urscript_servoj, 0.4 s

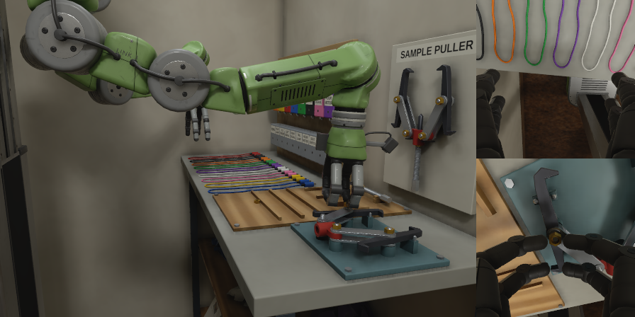R joints 8 3 54 44 133 132 -123, 536 -259 44, -7 3 -100, -40 -92 0, 15, tips 18 -16 130, 18 16 131, -18 15 131, -18 -15 131. L joints 27 -32 79 69 65 -154 129, 393 355 119, 0 0 -100, 0 -100 0, 126, tips 18 74 147, 18 -74 147, -18 -74 147, -18 74 147. Torso joints 788. Base. Camera 153 -828 259, 30 94 -18, 95 -31 -1
servoj([0.1435, 0.0460, 0.9455, 0.7626, 2.3202, 2.2954, -2.1413]) # right
rq_move(224) # right
set_thumb([0.018, -0.016, 0.130]) # right
set_index([0.018, 0.016, 0.131]) # right
set_middle([-0.018, 0.015, 0.131]) # right
set_ring([-0.018, -0.015, 0.131]) # right
servoj([0.4679, -0.5605, 1.3715, 1.2000, 1.1427, -2.6935, 2.2459]) # left
rq_move(0) # left
set_thumb([0.018, 0.074, 0.147]) # left
set_index([0.018, -0.074, 0.147]) # left
set_middle([-0.018, -0.074, 0.147]) # left
set_ring([-0.018, 0.074, 0.147]) # left
set_torso([0.788])
set_base([0.000, 0.000, 0.0000])

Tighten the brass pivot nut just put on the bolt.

servoj([0.1428, 0.0458, 0.9484, 0.7588, 2.3165, 2.2980, -2.1605]) # right
rq_move(233) # right
set_thumb([0.018, -0.013, 0.130]) # right
set_index([0.018, 0.013, 0.131]) # right
set_middle([-0.018, 0.012, 0.131]) # right
set_ring([-0.018, -0.012, 0.131]) # right
set_base([0.000, 0.000, 0.0001])
